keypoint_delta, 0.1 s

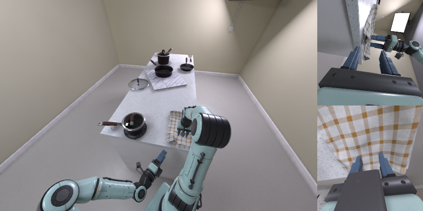R 174 679 409, 0 100 0, 98 0 -20, 46. L 30 677 260, 58 10 81, 10 -99 6, 53. Camera 1623, 0 69 72, 100 0 0

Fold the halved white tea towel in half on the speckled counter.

R504513499500500500500500500 L494503499504496496507497497
